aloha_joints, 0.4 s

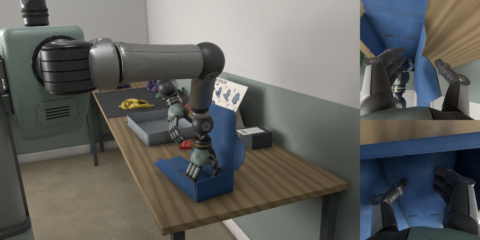R joints 90 4 -129 77 -52 8 -11, 533 -36 840, -1 0 -100, -100 5 1, 59, tips 0 -38 144, 23 38 146, 0 38 146, -23 38 146. L joints 86 47 -108 83 -43 23 -44, 604 185 951, 9 -56 -83, 100 8 5, 65, tips 0 42 145, 23 -41 146, 0 -41 147, -23 -41 147. Torso joints 824. Base. Camera -84 -971 1425, 47 83 -29, 86 -50 -5
[1.509, 0.817, -1.886, 1.456, -0.755, 0.402, -0.766, 0.52, 0.000, 0.042, 0.145, 0.023, -0.041, 0.146, 0.000, -0.041, 0.147, -0.023, -0.041, 0.147, 1.565, 0.072, -2.244, 1.351, -0.906, 0.137, -0.193, 0.47, 0.000, -0.038, 0.144, 0.023, 0.038, 0.146, 0.000, 0.038, 0.146, -0.023, 0.038, 0.146, 0.824, 0.000, 0.000, 0.000]

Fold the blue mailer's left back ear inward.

[1.352, 0.664, -1.964, 1.040, -0.667, 0.750, -1.022, 0.53, 0.000, 0.043, 0.145, 0.023, -0.041, 0.146, 0.000, -0.041, 0.147, -0.023, -0.041, 0.147, 1.541, 0.067, -2.257, 1.338, -0.888, 0.113, -0.194, 0.48, 0.000, -0.041, 0.146, 0.023, 0.037, 0.148, 0.000, 0.037, 0.148, -0.023, 0.038, 0.148, 0.822, 0.000, 0.000, 0.000]
